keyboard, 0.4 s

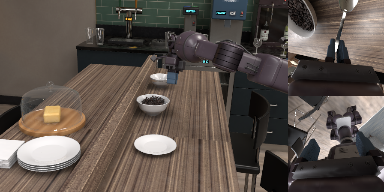R 684 361 1462, 0 100 0, 81 0 59, 94. L 137 448 1462, -11 94 -32, 48 33 81, 9. Camera 552, 1 34 94, 100 -2 0

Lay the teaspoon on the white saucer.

L> a9 f2 s93 i4 q18 l2 x9
